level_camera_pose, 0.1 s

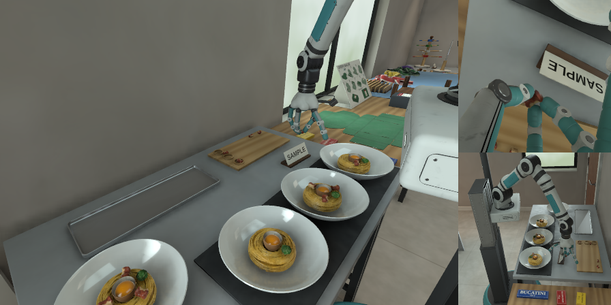R 271 364 871, -1 100 0, -97 -1 -23, 14, tips 0 -15 147, 106 -35 134, 8 12 147, -9 12 146, -108 -35 133. Base. Camera 456, -1 46 89, 100 3 0
R568591468499600500403499477014t500500500i500500500m500500500r500500500l500500500 B500500500

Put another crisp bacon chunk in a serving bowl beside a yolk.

R576591461499600500400499508000t500503499m498497498r501498499
